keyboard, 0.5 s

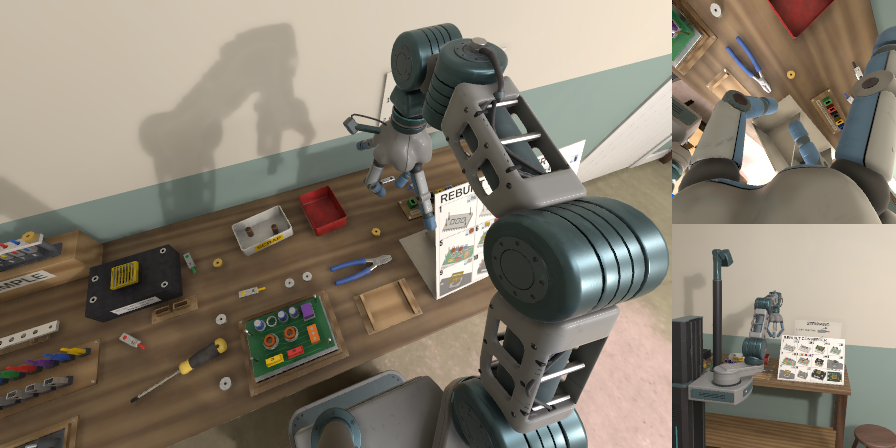R 119 447 377, 0 100 0, 87 0 49, 28, tips 0 -24 157, 124 0 138, 0 23 157, -124 0 138. Base. Head 70 58. Camera 696, 0 85 53, 100 0 0

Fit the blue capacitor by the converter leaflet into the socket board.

B 50 0 0.1
